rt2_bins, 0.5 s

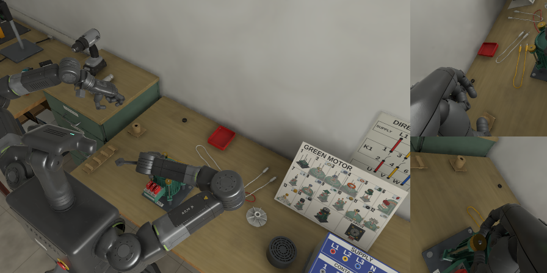R 367 8 172, -1 0 -100, 84 54 0, 7, tips 13 32 106, 19 62 107, 6 45 62, -10 43 56, -22 42 51. L 420 246 352, 1 0 -100, -82 58 -1, 20, tips 17 -22 106, 17 -72 108, 6 -43 74, -10 -40 66, -22 -39 60. Base. Camera -146 -537 1225, 57 34 -75, 56 -83 5

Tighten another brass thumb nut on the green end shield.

0 128 127 128 127 127 89 255 128 128 128 128 128 128 128 128 128 128 128 128 128 128 128 128 127 128 128 128 128 201 128 128 128 128 128 128 128 128 128 128 128 128 128 128 128 128 128 128
